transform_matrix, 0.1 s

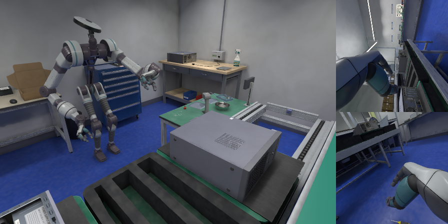R 378 -314 533, 72 32 -62, 42 -91 1, 24, tips 21 27 153, 22 89 155, 9 54 93. L 1012 -58 1109, 83 -30 -48, 15 93 -32, 24, tips 21 -27 153, 22 -89 155, 9 -54 93. Base. Camera 1974 -881 1496, -63 65 -41, 72 69 -1
right matrix: 0.561 0.417 0.715 0.378 0.263 -0.909 0.324 -0.314 0.785 0.006 -0.620 0.533; gripper: 0.024; thumb: 0.021 0.027 0.153; index: 0.022 0.089 0.155; middle: 0.009 0.054 0.093
left matrix: -0.542 0.151 0.827 1.012 -0.196 0.934 -0.299 -0.058 -0.817 -0.324 -0.477 1.109; gripper: 0.024; thumb: 0.021 -0.027 0.153; index: 0.022 -0.089 0.155; middle: 0.009 -0.054 0.093
base: 0.000 0.000 0.000

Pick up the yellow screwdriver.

right matrix: 0.560 0.416 0.716 0.378 0.262 -0.909 0.324 -0.314 0.786 0.006 -0.618 0.520; index: 0.023 0.089 0.155
left matrix: -0.543 0.150 0.826 1.013 -0.197 0.934 -0.299 -0.058 -0.816 -0.325 -0.477 1.111; thumb: 0.021 -0.028 0.153
